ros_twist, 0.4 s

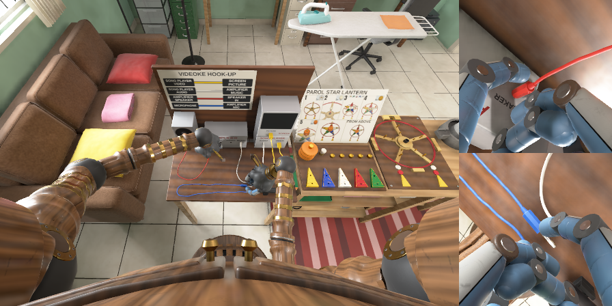R 466 -98 41, 6 44 -89, -12 -89 -45, 0, tips 0 22 146, 20 0 179, 0 -24 102, -20 0 179. L 669 110 67, 38 0 -93, -93 0 -38, 0, tips 0 -22 146, 23 0 179, 0 24 102, -22 0 179. Base. Head 0 60. Camera 102 1 1009, 49 0 -87, 0 -100 0

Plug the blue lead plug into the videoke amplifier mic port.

right_twist: {linear: {x: 0.002, y: 0.012, z: -0.045}, angular: {x: 0.00, y: 0.01, z: 0.02}}
right_gripper: {position: 0.000}
right_thumb: {thumb_x: 0.000, thumb_y: 0.002, thumb_z: -0.009}
right_index: {index_x: 0.000, index_y: 0.000, index_z: 0.000}
right_middle: {middle_x: 0.000, middle_y: 0.000, middle_z: 0.000}
right_ring: {ring_x: 0.000, ring_y: 0.000, ring_z: 0.000}
left_twist: {linear: {x: 0.000, y: 0.000, z: 0.000}, angular: {x: 0.00, y: 0.00, z: 0.00}}
left_gripper: {position: 0.000}
left_thumb: {thumb_x: 0.000, thumb_y: 0.000, thumb_z: 0.002}
left_index: {index_x: 0.000, index_y: 0.000, index_z: 0.000}
left_middle: {middle_x: 0.000, middle_y: 0.000, middle_z: 0.000}
left_ring: {ring_x: 0.000, ring_y: 0.000, ring_z: 0.000}
cmd_vel: {linear: {x: 0.000, y: 0.000}, angular: {z: 0.000}}
head: {pan: 0.00, tilt: 0.00}
